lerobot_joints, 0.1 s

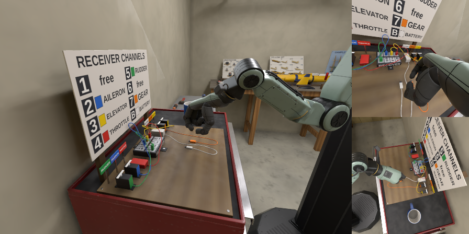R joints 12 15 106 -27 -90 59, 636 -197 64, 26 5 -96, 27 -96 2, 3, tips 22 40 129, 24 73 131, 8 52 90, -13 48 80. Torso joints 769. Camera 888 269 345, -33 -86 -38, -93 37 -2
{"j1.pos": 12.2, "j2.pos": 15.5, "j3.pos": 106.4, "j4.pos": -26.5, "j5.pos": -89.8, "j6.pos": 59.3, "grip.pos": 3, "thumb_x.pos": 22.2, "thumb_y.pos": 40.0, "thumb_z.pos": 128.8, "index_x.pos": 24.0, "index_y.pos": 72.7, "index_z.pos": 130.8, "middle_x.pos": 8.1, "middle_y.pos": 52.4, "middle_z.pos": 89.7, "ring_x.pos": -13.4, "ring_y.pos": 48.5, "ring_z.pos": 79.6, "t1.pos": 769.0}

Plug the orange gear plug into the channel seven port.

{"j1.pos": 9.1, "j2.pos": 16.3, "j3.pos": 104.4, "j4.pos": -34.6, "j5.pos": -96.4, "j6.pos": 76.3, "grip.pos": 3, "thumb_x.pos": 22.2, "thumb_y.pos": 40.1, "thumb_z.pos": 128.8, "index_x.pos": 23.9, "index_y.pos": 72.3, "index_z.pos": 130.8, "middle_x.pos": 8.1, "middle_y.pos": 52.5, "middle_z.pos": 89.9, "ring_x.pos": -13.4, "ring_y.pos": 48.5, "ring_z.pos": 79.0, "t1.pos": 769.0}
